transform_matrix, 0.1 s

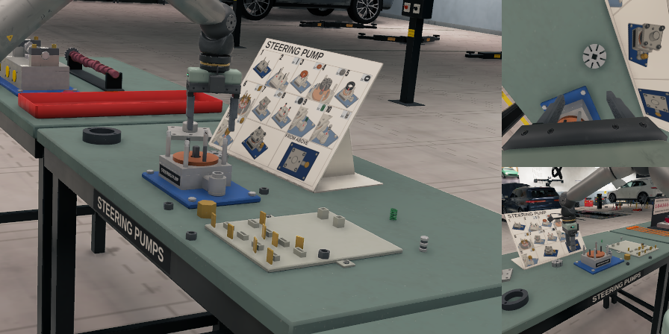R 644 129 97, 0 0 -100, 95 -32 0, 80. Base. Camera -196 -1389 460, 51 82 -25, 86 -51 7
matrix: 0.321 0.947 -0.005 0.644 0.947 -0.321 -0.003 0.129 -0.004 -0.003 -1.000 0.097; gripper: 0.080
base: 0.000 0.000 0.000

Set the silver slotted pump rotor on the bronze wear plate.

matrix: 0.321 0.947 0.001 0.676 0.947 -0.321 -0.002 0.165 -0.001 0.001 -1.000 0.076
